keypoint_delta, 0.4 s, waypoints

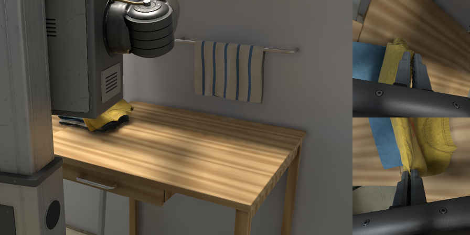R -286 334 1454, -9 95 31, 92 20 -34, 3. L -235 334 1611, 52 81 25, 84 -45 -31, 6. Base. Camera 524, 1 31 95, 100 -3 0

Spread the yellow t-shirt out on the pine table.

R526470480515503497507499500 L523477478517485503512493506 B500500500
